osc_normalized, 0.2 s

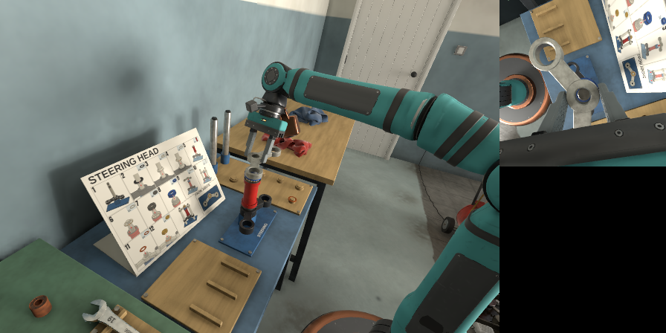R 593 105 276, -10 36 -93, 96 28 0, 47. Camera 124 575 642, 61 -59 -52, -64 -76 11

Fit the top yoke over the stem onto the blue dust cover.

[0.000, -0.002, -0.066, 0.000, 0.000, 0.000, 0.32]
